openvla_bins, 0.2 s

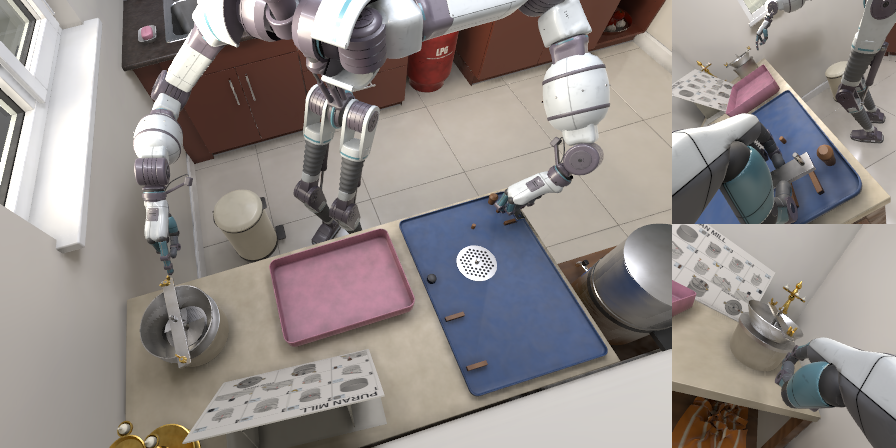R -509 84 1181, 8 71 70, -7 71 -70, 0, tips 45 96 117, 40 136 150, 8 50 80. L 557 -45 1184, 10 50 86, 96 -29 5, 9, tips 24 -36 133, 27 -76 135, 9 -55 80. Base. Camera 1113, -9 -50 -86

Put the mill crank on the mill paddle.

128 128 128 128 128 128 0 128 128 128 128 128 128 128 128 128 128 128 127 128 128 128 0 128 128 128 128 128 128 128 128 128 128 128 128
